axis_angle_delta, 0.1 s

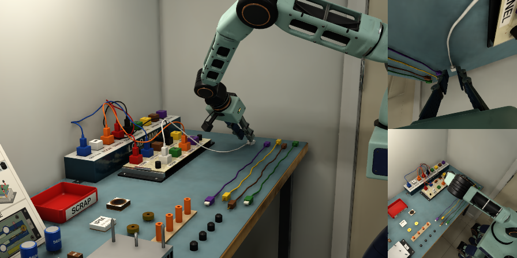R 509 -263 44, -16 -69 -70, 97 -23 1, 26. Base. Camera 20 1166 479, 41 -87 -27, -91 -42 -1

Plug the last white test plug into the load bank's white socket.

position: -0.2 -1.9 -1.3; rotation: 0.69 -0.16 -0.71 0.7
base: 0.0 0.0 0.0
